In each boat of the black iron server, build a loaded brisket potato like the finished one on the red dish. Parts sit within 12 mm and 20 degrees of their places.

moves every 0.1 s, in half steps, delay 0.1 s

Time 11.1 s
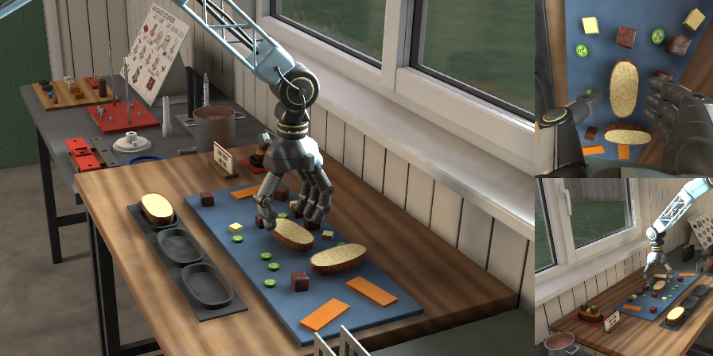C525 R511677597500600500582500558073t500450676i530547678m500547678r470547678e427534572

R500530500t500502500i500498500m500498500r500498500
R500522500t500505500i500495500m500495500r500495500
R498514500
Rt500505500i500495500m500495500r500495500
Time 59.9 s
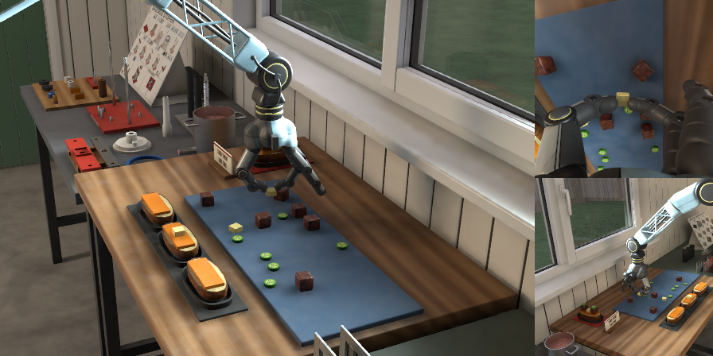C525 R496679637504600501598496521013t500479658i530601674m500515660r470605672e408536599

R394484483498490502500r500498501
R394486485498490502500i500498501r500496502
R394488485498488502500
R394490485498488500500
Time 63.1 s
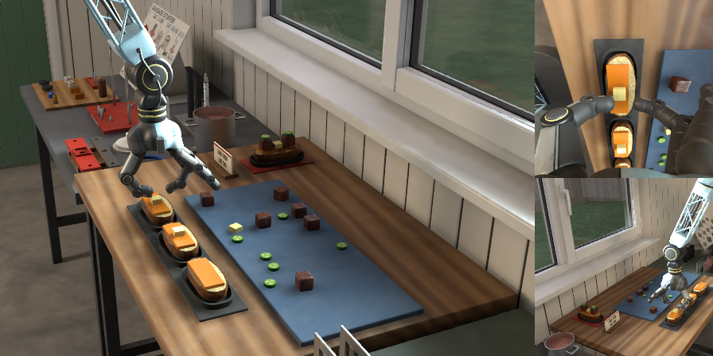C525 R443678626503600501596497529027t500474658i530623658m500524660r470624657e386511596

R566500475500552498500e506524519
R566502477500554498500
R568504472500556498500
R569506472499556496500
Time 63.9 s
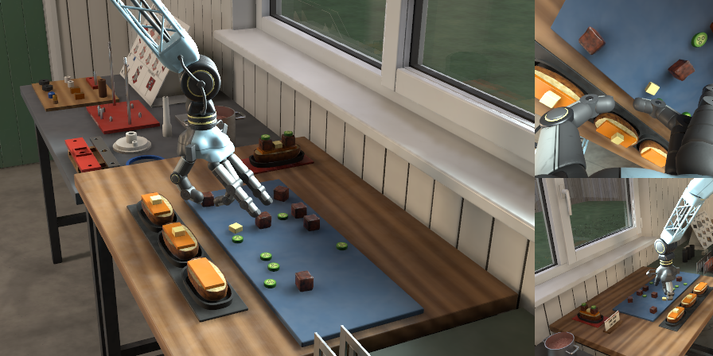C525 R472680615505600497586495450027t500474658i530625657m500525660r470624657e393525604

R549514481497540497500
R536514486498530498500
R527512492500520498500
R515508494
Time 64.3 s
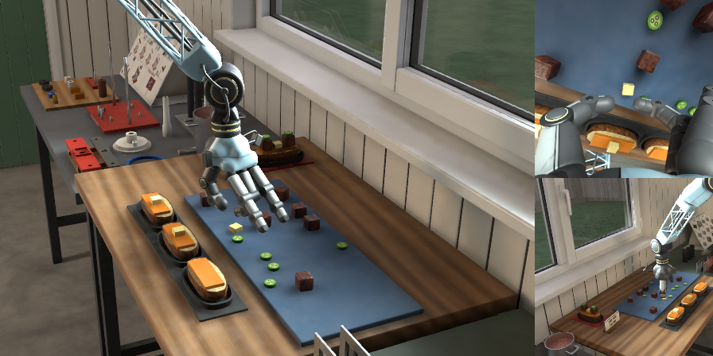C525 R482683611504600495569493428027t500474658i530625657m500525660r470624657e397532606

R503502497500502498500
hold
hold
R500520498
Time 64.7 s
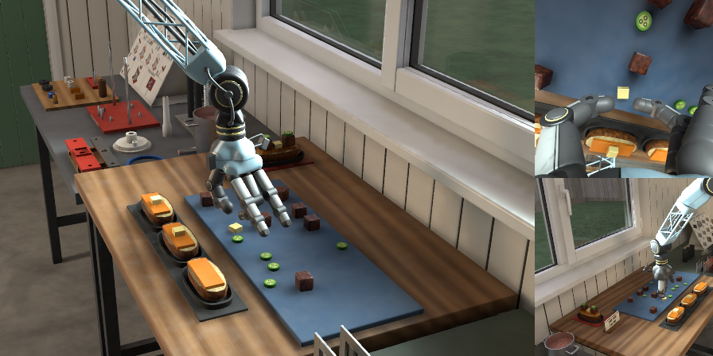C525 R483683611505600495567493426027t500474658i530625657m500525660r470624657e397533607

R499536496500502500500
R500534498
R500520500t500502500m500498500
R500510500t500505500m500495500
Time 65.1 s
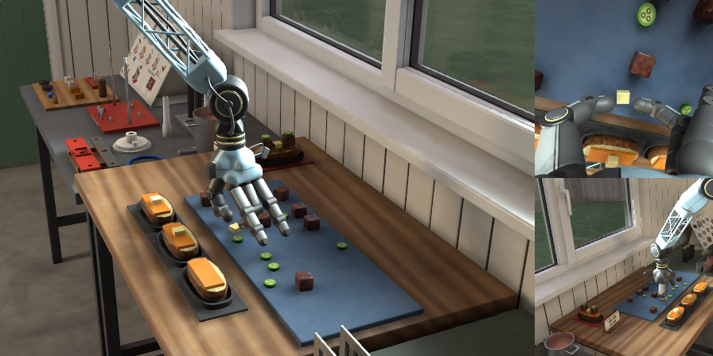C525 R483689610505600494567493426027t500474658i530625657m500525660r470624657e399536607

R500506500
Rt500504500m500495500
Rt500503500m500495500
Rt500503500m500495500
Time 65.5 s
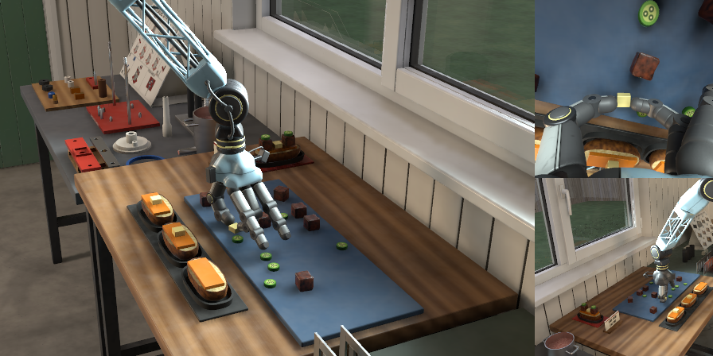C525 R483690610505600494567493426018t500478658i530625657m500520660r470624657e399537607

Rt500499500m500499500
Rt500500498i500498502m500497498r500499501
Rt500501498i500494505m500496497r500495504
Ri500493506r500493506
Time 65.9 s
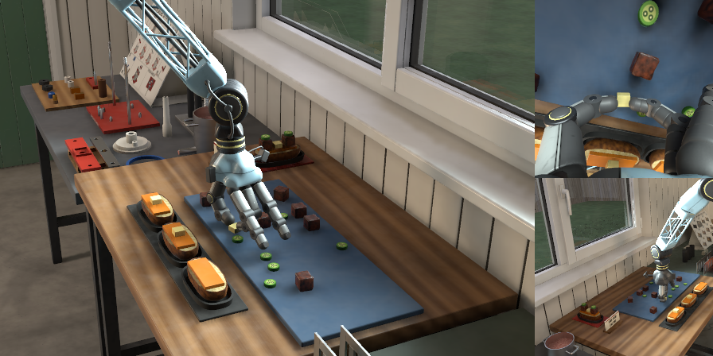C525 R483690610505600495567493426016t500478658i530624657m500518660r470624657e399537607

Rt500503499i500492506m500496499r500492506
R500498500i500492506r500492506
R500488498500498500500t500503499i500492506m500495499r500492506
R499478494500496500500t500504499i500492505m500495498r500492505
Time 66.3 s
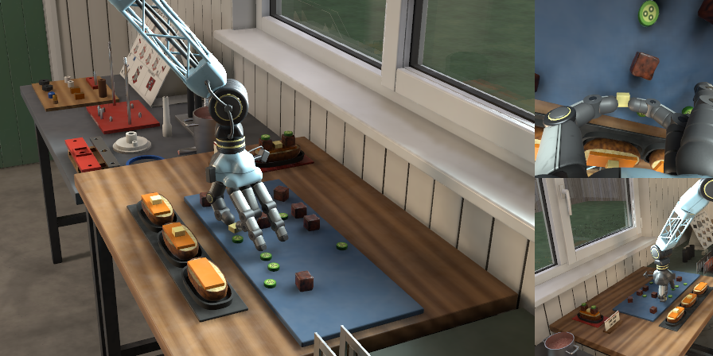C525 R483690610505600495567493426014t500479657i530614665m500516660r470614665e399536607

R494472475500484500500i500492505r500492505
R489472451500468500500i500492505m500494498r500492505
R486474429502454502500i500492505r500492505
R483476418502446502500i500493504m500494497r500492504e522440427
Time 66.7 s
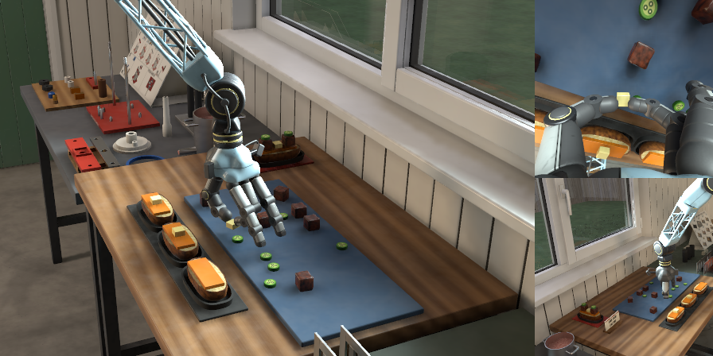C525 R482685605506600495576492435014t500479658i530606671m500516660r470606671e399530602

R483478409500444500500e523442421
R481482410498442500500
R481484410500442500500i500498501r500496502
R481486410500442502500
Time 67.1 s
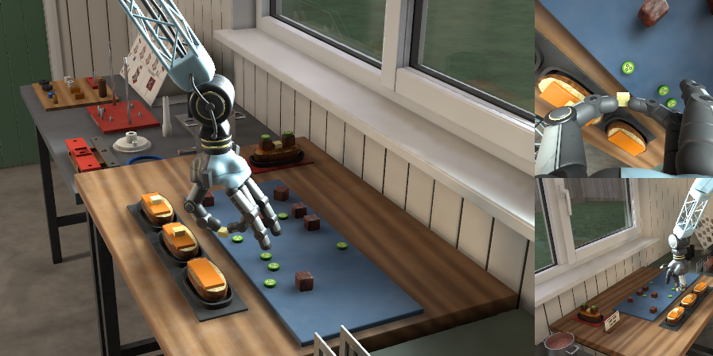C525 R477680584508600498597492478013t500479658i530599675m500516660r470598675e406514579

R481486410500442502500
R484490411500444502500
R484494422500450500500
R487496433500458500500
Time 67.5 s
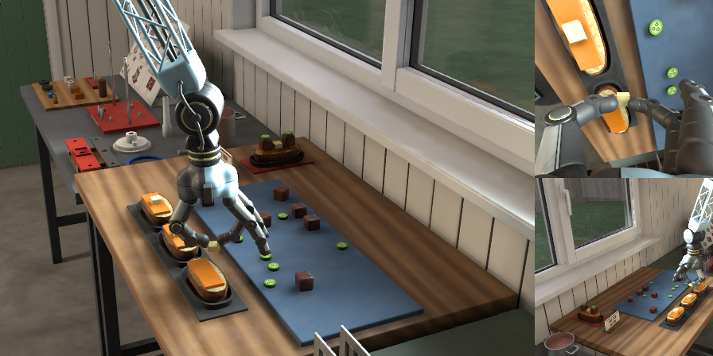C525 R474678567507600501598493516013t500479658i530598675m500516660r470595677e411508562

R491500451500468502500
R494506466498478502500
R496506482
R497502497500498500500
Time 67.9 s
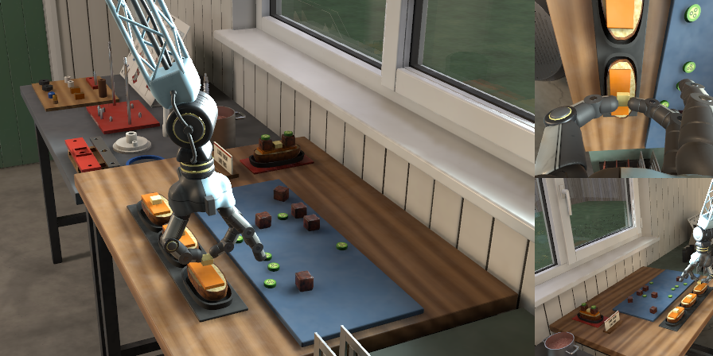C525 R472678555506600503591493541013t500479658i530598675m500516660r470595677e414505549

hold
R502500498500500500500
R500502500
R500512500
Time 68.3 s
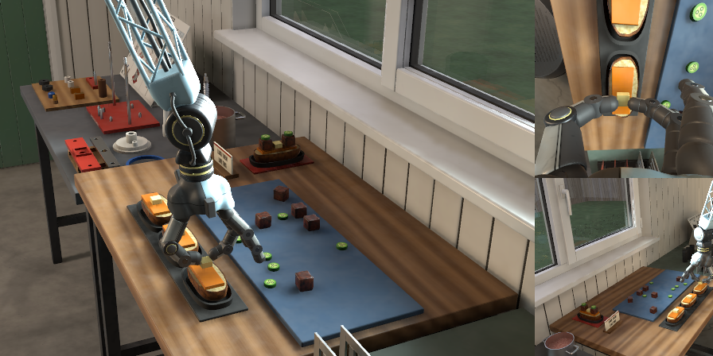C525 R471678555506600503591493542013t500479658i530598675m500516660r470595677e414505548

R500522500500498500500t500503499i500499500m500496498
R502522502t500501499m500498499
R500512502t500499500i500501500m500501500
R498504500i500501500
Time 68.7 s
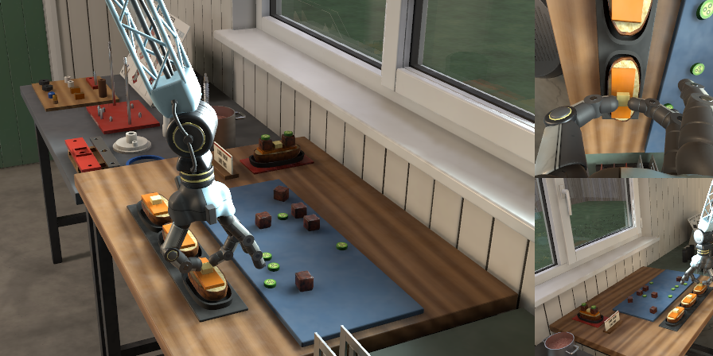C525 R472682555506600503590493542014t500479658i530597675m500516660r470595677e417508549

Rt500498500m500501500
R500502500m500502500
Rt500496500m500503500
Rt500494500i500509495m500507500r500510495
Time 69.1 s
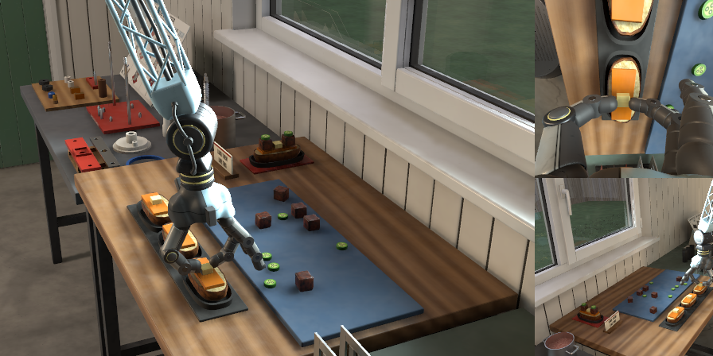C525 R471682555506600503590493542017t500477658i530598675m500518660r470595677e417508548

Rt500499500i500514491m500502500r500517491
R506488501t500498500i500515491m500503500r500517490
R512474499t500496500i500514490m500505500r500515490
R537472500500502500500t500492500i500513490m500508500r500512491
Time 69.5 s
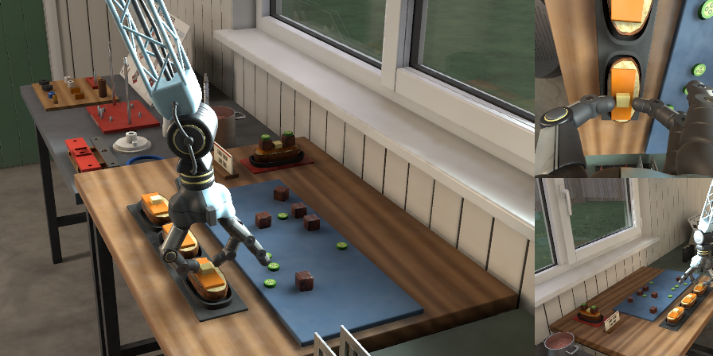C525 R472681555506600503590493542024t500474658i530610668m500522660r470609669e417508548

R567482499498504502500i500506495m500508500r500511491
R590494498498506502500i500509492r500508493
R600500498498506502500i500505496
R600502498498506502500i500505496
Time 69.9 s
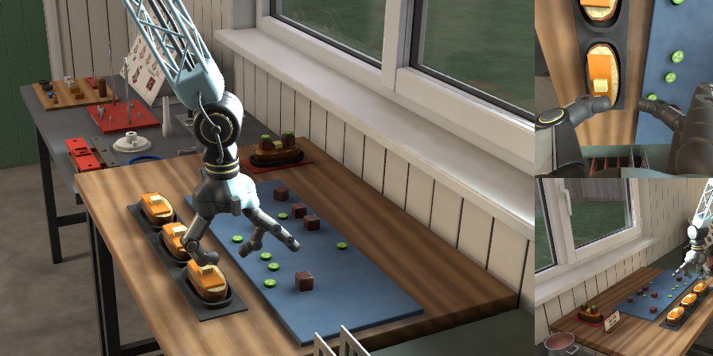C525 R485677555505600502591494540039t500468658i530620662m500530660r470622659e418510550

R602506499498506502500i500504496
R594510499500506500500i500502498
R586512499500506500500i500502498
R567514499i500504497
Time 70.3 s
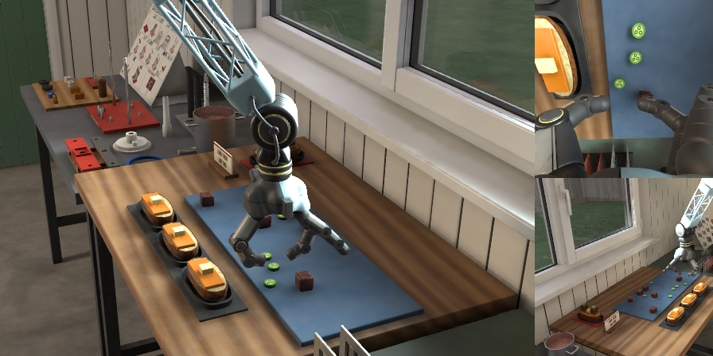C525 R509679554503600501594497535041t500466658i530622659m500531660r470624657e430525551

R547516499500502498500e523540509
R526512498500502498500i500502498
hold
hold
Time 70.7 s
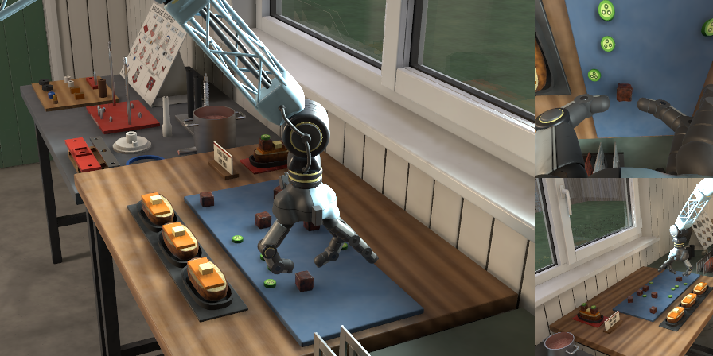C525 R518682554502600501594498533041t500466658i530625656m500531660r470624657e433531552

hold
R498512502
R498526502
R498536502
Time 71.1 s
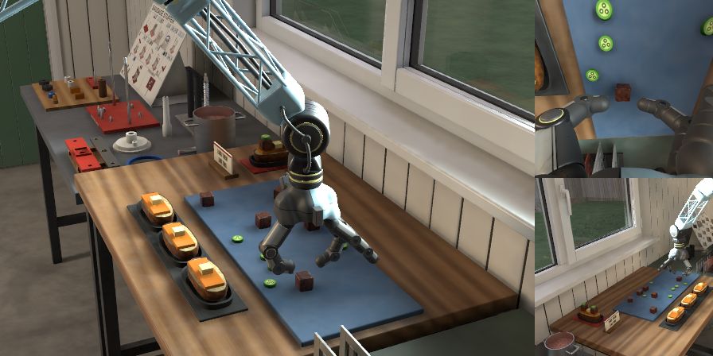C525 R518683555503600501594497533041t500466658i530625657m500531660r470624657e434533553

R500536500t500503500m500498500
R500524500t500506500m500495500
R500514500m500495500
Rm500495500
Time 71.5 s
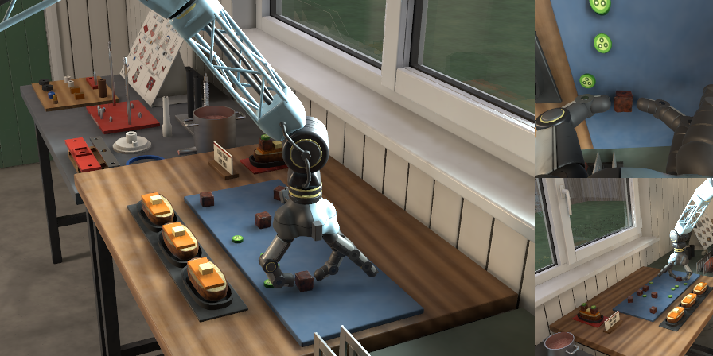C525 R518690555503600501594497533038t500468658i530625657m500529660r470624657e435536553

Rt500503500m500495500
Rm500495500
Rt500503500m500495500
Rt500503500m500495500
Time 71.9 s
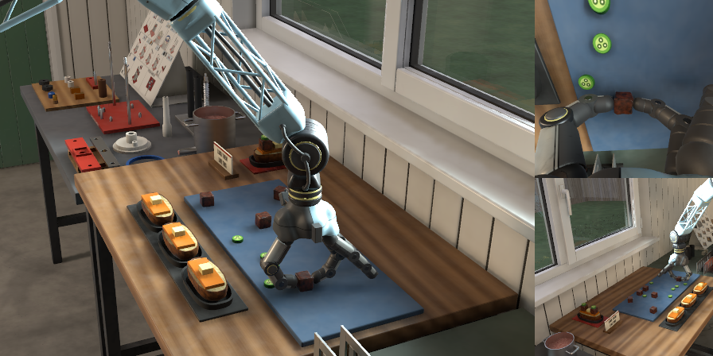C525 R518690555503600501594497533027t500472658i530625657m500523660r470624657e436537553

Rt500499500m500499500
Rt500500499i500498502m500497498r500498502
Rt500502498i500493506m500495497r500493506
Rm500496498r500493506
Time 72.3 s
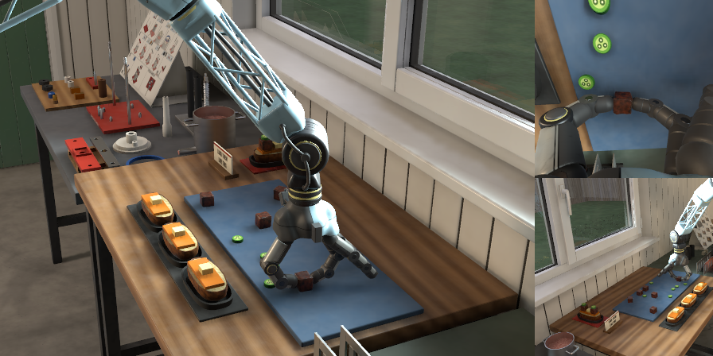C525 R518690555503600501594497533025t500473658i530624657m500521660r470624658e436537553

R498488500t500504499i500493506m500495499r500492506
R494474499i500492506r500492506
R470466495500498500500i500492506r500492506
R442468491500496500500i500493505m500495498r500492505
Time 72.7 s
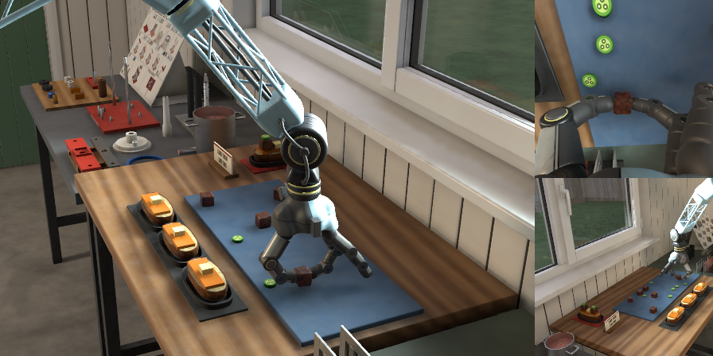C525 R515686554503600501594497534022t500474657i530613666m500520660r470613666e433532552

R419468488500496500500i500493504r500492505
R404470485500494502500i500495503r500493504
R400474484500494502500i500495503r500493504
R400478484500494502500i500495503r500494503
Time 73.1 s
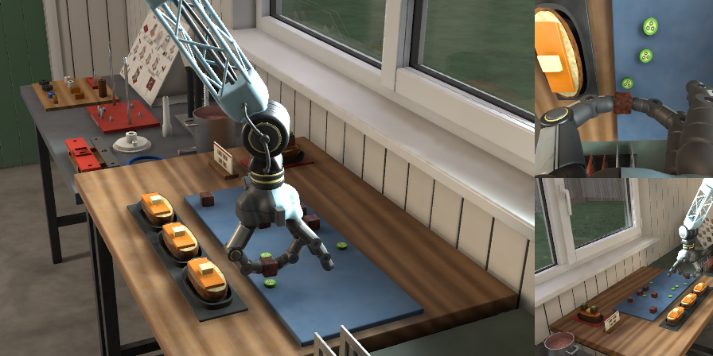C525 R496680551503600501593496538022t500474658i530607670m500520660r470604672e424517549

R406484485498494502500
R417490486498496502500
R436500490500496502500
R455506492i500498501
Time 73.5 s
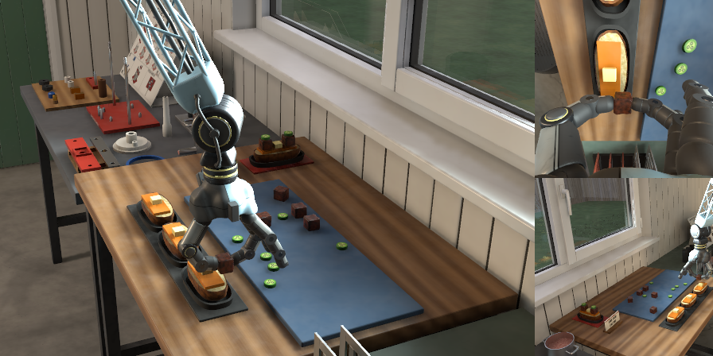C525 R478677548503600501591497541022t500474658i530603673m500520660r470600673e417508546

R476504495
hold
hold
hold
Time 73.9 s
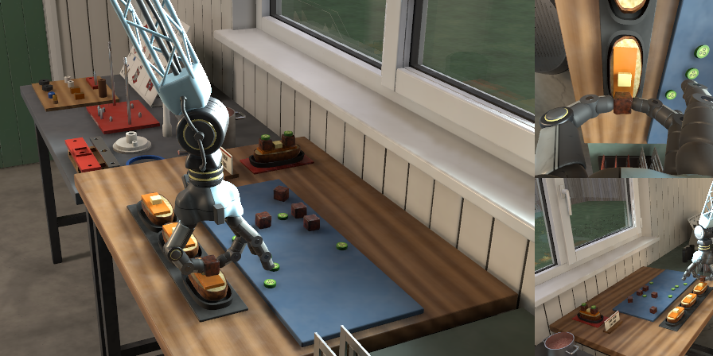C525 R474678548503600501591497542022t500474658i530601673m500520660r470600674e416507546

R502512500
R502522502500502500500t500502499i500499500m500496498
R502520502t500501500m500499500
R502512500t500499500i500501500m500501500
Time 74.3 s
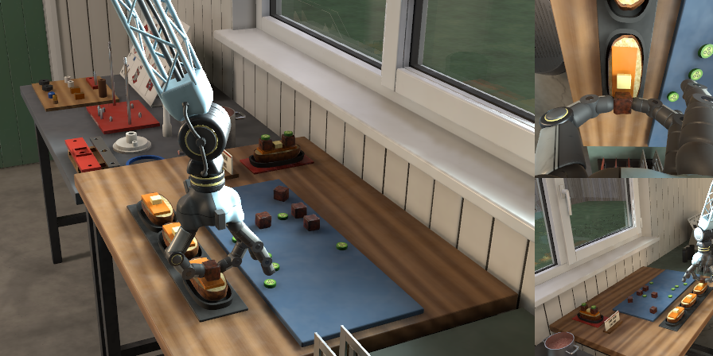C525 R475681548502600501591497541023t500474658i530600674m500520660r470600674e418509546

Ri500501500
R500502500t500499500m500501500
Rt500498500m500501500
Rt500496500m500503500
Rt500494500i500507495m500507500r500508496
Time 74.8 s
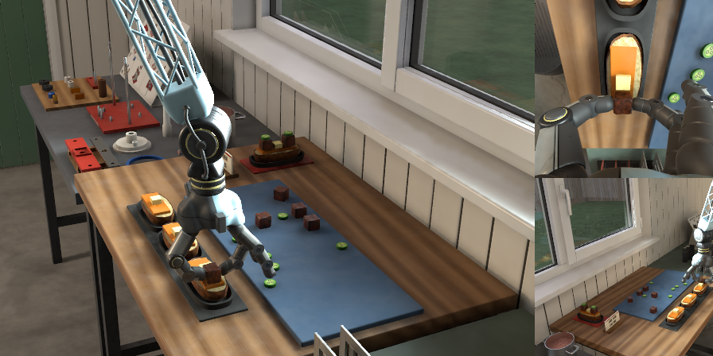C525 R475682548503600501591497541026t500473658i530601674m500522661r470600674e419510546

R498498500t500499500i500514491m500502499r500514492
R498480500t500498500i500516489m500504499r500518488
R502462502t500496500i500514490m500505499r500515489
R520456524t500497500i500510492m500505500r500511491
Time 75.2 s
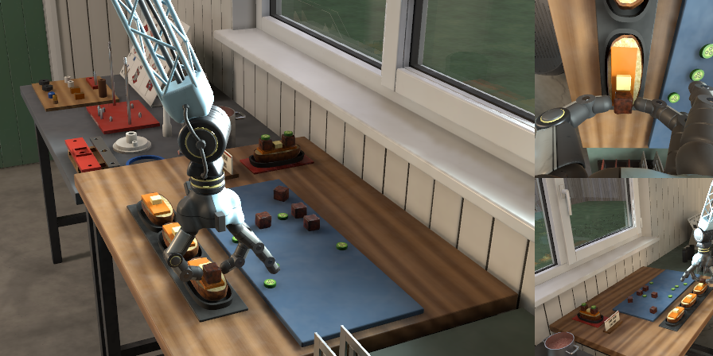C525 R475679548503600501591497541034t500469657i530615665m500527660r470615665e417507546

R539462553i500507494r500507494
R554478576498502500500i500505496
R562492584e506532564
R565500588r500501499e514540560
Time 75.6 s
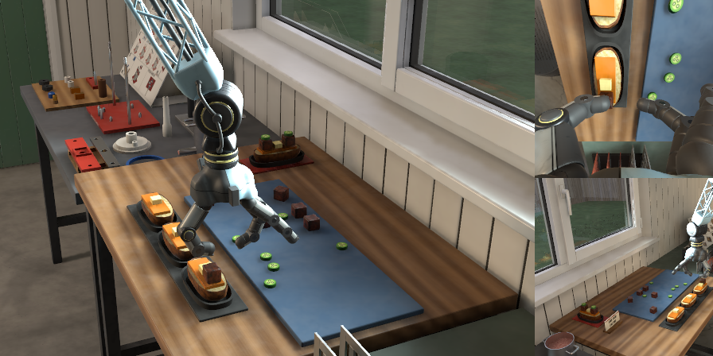C525 R484673560502600501592497540041t500466657i530624657m500531660r470624658e416510556

R565504588e516544554
R565506588
R565510588
R565512588
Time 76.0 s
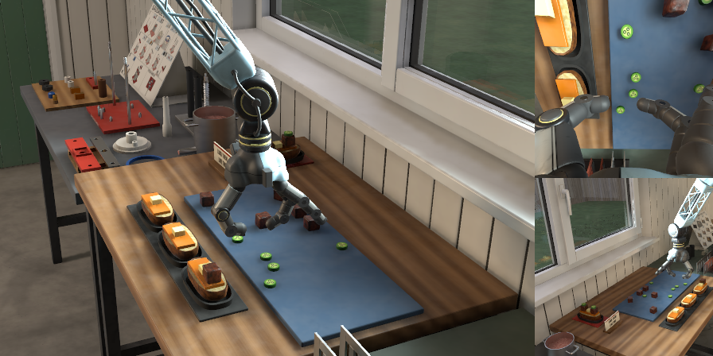C525 R498674579502600501592498540041t500466657i530625657m500531660r470624657e420521567

R565514586
R565514586
R565516586
R559518579502502498500
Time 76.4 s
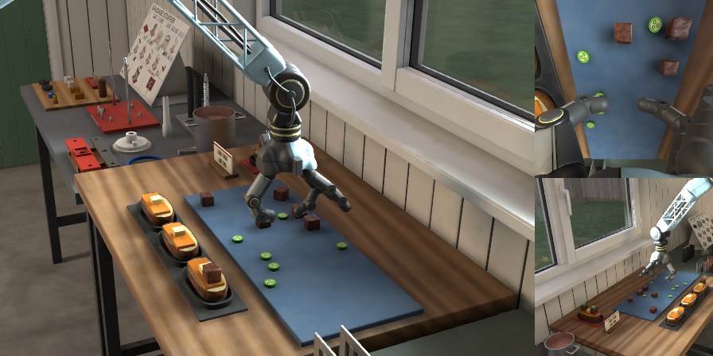C525 R513677598502600501592498540041t500466657i530625657m500531660r470624657e425536576

R553518570
R541518554
R529518538
R515510519
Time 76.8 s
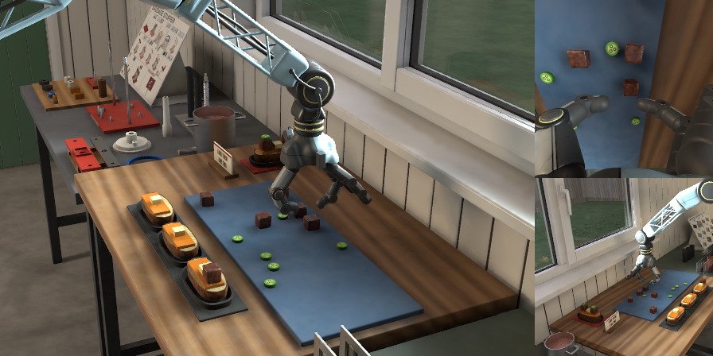C525 R522680612502600501592498539041t500466657i530625657m500531660r470624657e428547580

R503502505
hold
hold
R500514498
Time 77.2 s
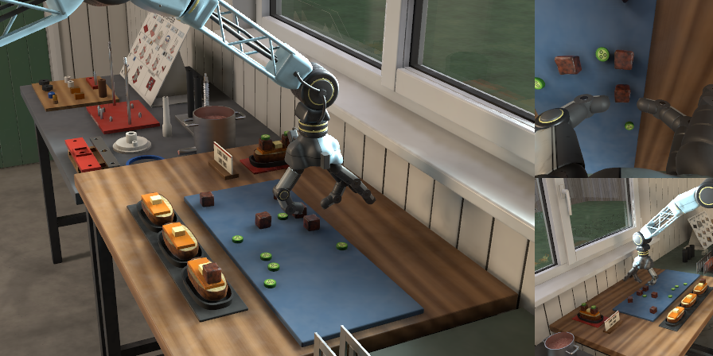C525 R524682614503600501592497539041t500466657i530625657m500531660r470624657e429550581

R500526498
R500536498
R500534500t500503500m500498500
R500526498t500506500m500495500
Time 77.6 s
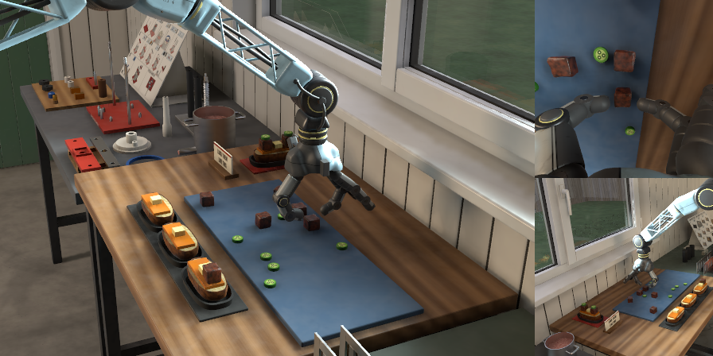C525 R524687614503600501592497539041t500466657i530625657m500531660r470624657e431555581

R500516500
Rm500495500
Rt500503500m500495500
Rm500495500
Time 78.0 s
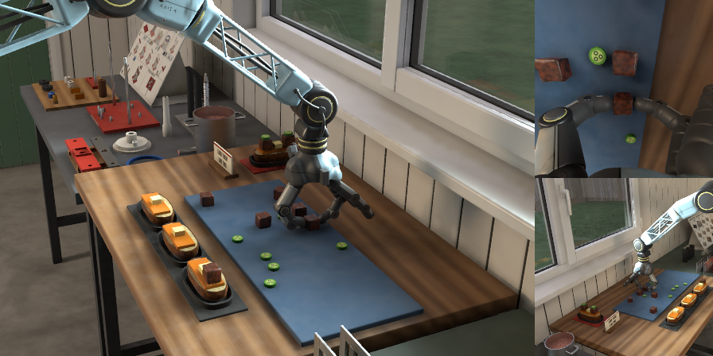C525 R524691614503600501592497539031t500471657i530625657m500526660r470624657e431556582

R500500498t500503500m500495500
Rt500503500m500495500
Rt500499500m500499500
Rt500500499i500498501m500497498r500498502
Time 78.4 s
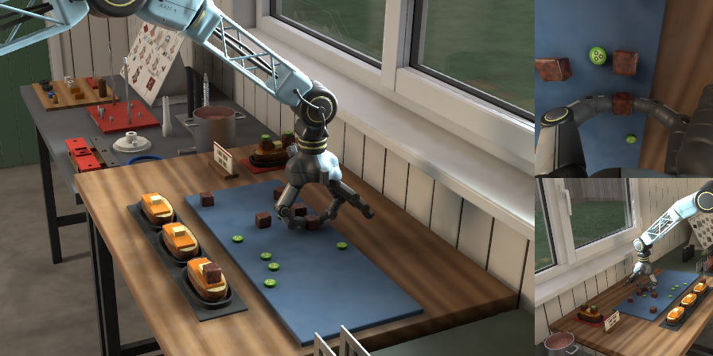C525 R524690614503600501592497539024t500474658i530625657m500521660r470624657e431556581

Rt500502499i500494505m500496498r500495504
R500498500i500493506r500493506
R500486500t500504499i500492506m500496499r500492506
R494474499i500492506m500495499r500492506
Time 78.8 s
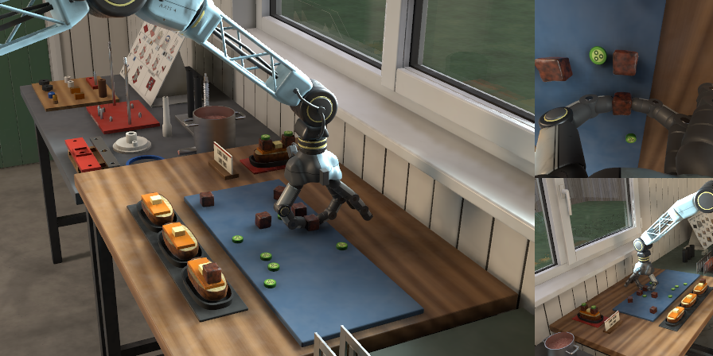C525 R524690614503600501592497539023t500474658i530618663m500520660r470618662e431555581

R472464494i500492506r500492506
R444462488500498500500i500492505m500495498r500492505e465430510
R414464483i500492505r500492505e451410509
R393470479i500493504r500492505
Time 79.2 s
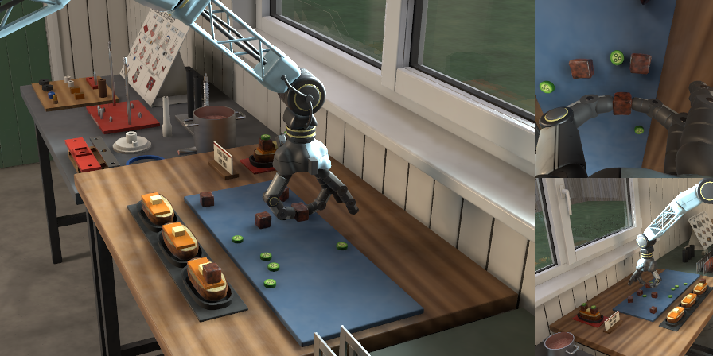C525 R513682612503600502592496540022t500474658i530608669m500520660r470608669e424540582

R382478476i500493504
R380482476498498502500i500494503r500495503
R380486476r500496502
R379490474498498502500
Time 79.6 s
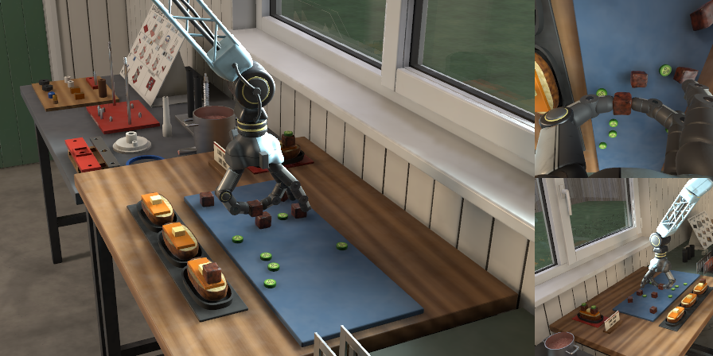C525 R487678606504600502591496541022t500474658i530601673m500520660r470602673e412521581

R379494474
R382496476
R393498479498498502500
R412502481
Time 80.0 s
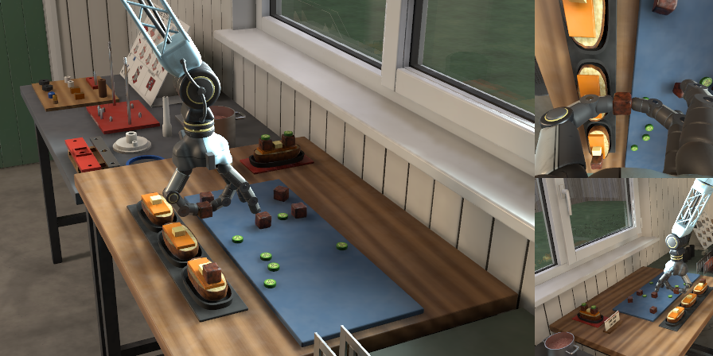C525 R464677601504600501591496541022t500474658i530600673m500520660r470601673e403511579

R435506486
R457508491
R477506497
hold
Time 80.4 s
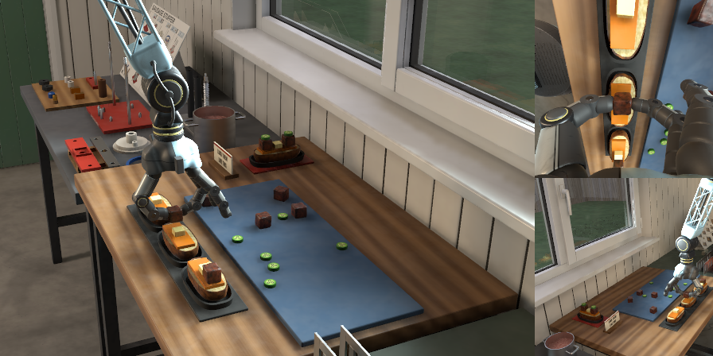C525 R451678599503600501591497542022t500474658i530600673m500520660r470601673e398506579

R500500500
hold
R500502500
R502512502
R505520503m500496498
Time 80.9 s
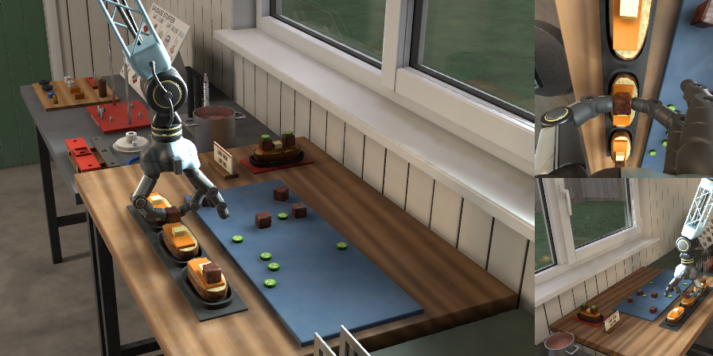C525 R451678599503600501591497542022t500474658i530600673m500520660r470601673e399507579

R502520502t500501500m500499500
R500512500t500499500m500501500
hold
Rt500499500m500501500
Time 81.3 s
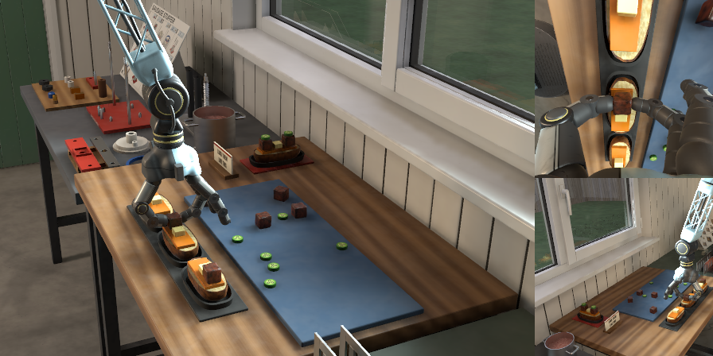C525 R451682599503600501591497542024t500473658i530600673m500521660r470601673e400509580

Rt500498500m500501500
Rt500496500m500503500
Rt500494500i500508496m500507500r500508496
Rt500499500i500514492m500502500r500514492
R500484500t500498500i500518488m500503500r500516490
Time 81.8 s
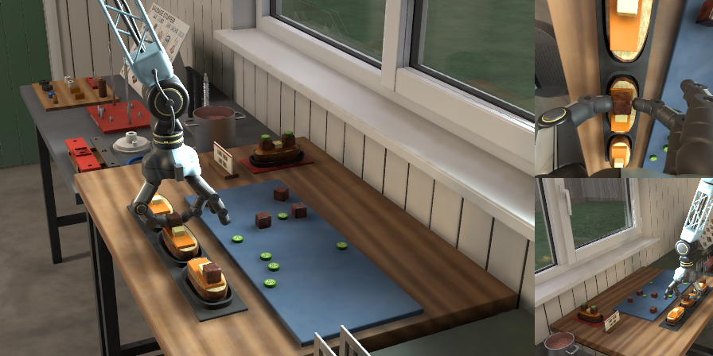C525 R451682599503600501591497542033t500469658i530604672m500526660r470604671e400509580

R500464502t500496500i500515489m500505500r500515489
R508454525t500497500i500511491r500511492
R517458556500504500500t500498500i500507495r500507494
R525478584500506500500i500504497r500504497
